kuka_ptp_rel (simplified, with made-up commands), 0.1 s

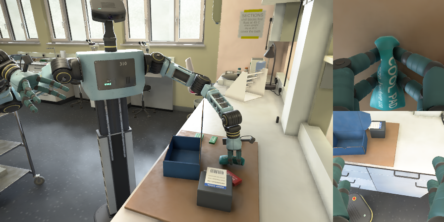R joints -29 57 64 135 -66 78 -114, 371 -289 403, 55 65 -53, 76 -65 0, 112, tips 19 -66 131, 19 66 131, -19 66 131, -19 -66 131. L joints 52 50 -64 66 -118 70 -32, 552 418 29, 13 12 -98, 68 -73 0, 4, tips 18 10 129, 19 -10 128, -19 -11 127, -19 12 128. Torso joints 855. Base. Camera 1138 -241 608, -83 42 -36, 46 89 -1

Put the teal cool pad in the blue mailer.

L: PTP_REL {A1 0.71, A2 0.79, A3 0.27, A4 1.49, A5 0.28, A6 1.38, A7 0.39}
L: GRIP(0.0)
L: SET_thumb({thumb_x 0.0, thumb_y 4.0, thumb_z 2.0})
L: SET_index({index_x 0.0, index_y -5.9, index_z 3.1})
L: SET_middle({middle_x 0.0, middle_y -6.4, middle_z 2.8})
L: SET_ring({ring_x 0.0, ring_y 6.0, ring_z 2.8})
